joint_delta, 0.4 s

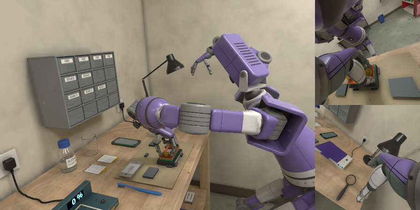R joints 64 126 -1 99 125 -78 6, 377 -424 312, 0 0 -100, 100 0 0, 96, tips 15 -12 123, 21 106 124, 4 106 125, -13 107 122. L joints 144 40 -112 80 136 -108 -126, 475 218 65, 0 0 -100, 97 26 0, 32, tips 15 -23 124, 24 -69 125, 6 -70 125, -10 -39 65. Torso joints 315. Base. Camera 247 986 497, 30 -92 -26, -95 -29 -8

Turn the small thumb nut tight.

R500500500499500500500500 L523638501594545720867501t500500500i500500500m500500501r500500501
